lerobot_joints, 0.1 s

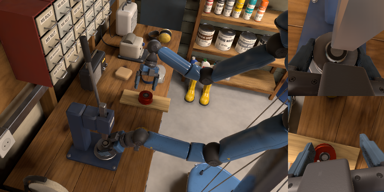R joints 3 39 77 29 -111 -109, 651 -141 179, 5 45 -89, 87 42 25, 94. L joints -1 26 67 -1 -44 1, 765 199 62, 77 -1 -64, -2 -100 0, 84. Torso joints 746. Camera 502 807 1084, 11 -69 -71, -97 -23 7
{"right_j1.pos": 2.6, "right_j2.pos": 39.4, "right_j3.pos": 76.6, "right_j4.pos": 28.9, "right_j5.pos": -111.5, "right_j6.pos": -109.2, "right_grip.pos": 100, "left_j1.pos": -1.5, "left_j2.pos": 26.4, "left_j3.pos": 67.5, "left_j4.pos": -0.5, "left_j5.pos": -43.8, "left_j6.pos": 0.8, "left_grip.pos": 89, "t1.pos": 746.4}

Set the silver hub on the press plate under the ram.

{"right_j1.pos": 2.6, "right_j2.pos": 39.3, "right_j3.pos": 76.8, "right_j4.pos": 28.9, "right_j5.pos": -111.5, "right_j6.pos": -109.1, "right_grip.pos": 100, "left_j1.pos": -1.5, "left_j2.pos": 26.4, "left_j3.pos": 67.2, "left_j4.pos": -0.5, "left_j5.pos": -43.6, "left_j6.pos": 0.7, "left_grip.pos": 100, "t1.pos": 746.6}
